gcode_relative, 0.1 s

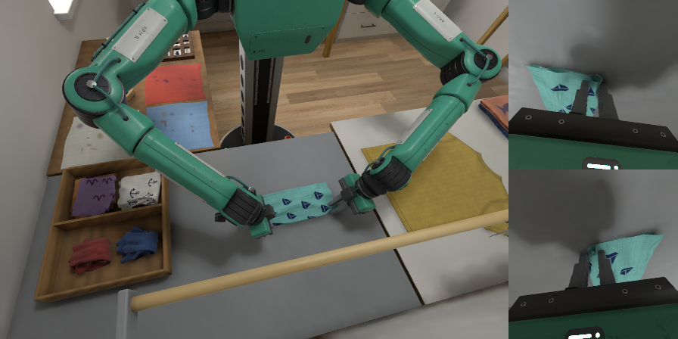R 605 -162 16, -3 42 -91, -100 1 4, 16. L 604 54 16, -4 -43 -90, 100 1 -4, 16. Base. Camera 826 -283 719, -50 15 -85, 24 97 3

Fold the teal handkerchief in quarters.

T1 G91 G1 X-1.0 Y-0.4 Z0.1 A0.1 B0.0 C0.0 S11.6
T2 G91 G1 X-1.0 Y0.1 Z0.1 A0.0 B0.0 C0.0 S11.9
